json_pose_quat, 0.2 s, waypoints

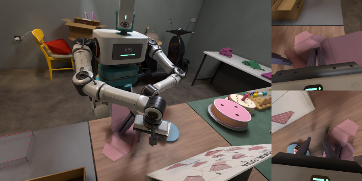R 570 -102 54, -13 16 -98, -69 -72 -3, 55. L 446 -165 18, 5 -58 -81, -100 -5 -2, 8. Base. Camera 822 -403 581, -67 50 -55, 52 84 14
{"right": {"position": [0.570, -0.102, 0.054], "rotation": [0.050, -0.923, 0.371, 0.090], "gripper": 0.055}, "left": {"position": [0.446, -0.165, 0.018], "rotation": [0.204, 0.689, -0.656, 0.230], "gripper": 0.008}, "base": [0.000, 0.000, 0.000]}

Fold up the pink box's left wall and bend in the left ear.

{"right": {"position": [0.558, -0.117, 0.052], "rotation": [0.048, -0.926, 0.364, 0.094], "gripper": 0.056}, "left": {"position": [0.446, -0.165, 0.007], "rotation": [0.200, 0.691, -0.658, 0.223], "gripper": 0.009}}
